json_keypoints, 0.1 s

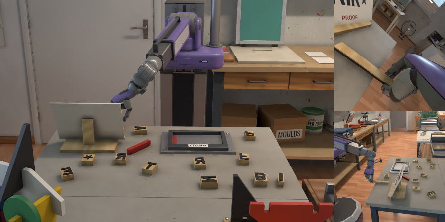R 647 -247 20, 0 -2 -100, 9 -100 2, 18, tips 15 32 121, 23 65 123, 7 64 123, -8 30 72, -16 31 63. Base. Camera 2327 57 673, -94 -6 -34, -6 100 0
{"arm": {"points": [646.7, -244.1, 140.1, 645.0, -228.0, 19.6, 648.5, -265.8, 20.5], "thumb": [15.2, 31.6, 121.5], "index": [23.3, 64.6, 123.0], "middle": [6.7, 64.5, 122.6], "ring": [-8.1, 29.6, 72.2], "little": [-16.3, 30.9, 62.9]}, "base": [0.0, 0.0, 0.000]}

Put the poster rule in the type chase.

{"arm": {"points": [647.3, -254.8, 145.2, 645.7, -235.9, 26.1, 647.8, -258.7, 24.7], "thumb": [17.9, 53.1, 112.7], "index": [21.7, 52.9, 120.1], "middle": [6.0, 52.9, 117.9], "ring": [-8.1, 28.6, 68.1], "little": [-16.3, 29.9, 58.9]}}
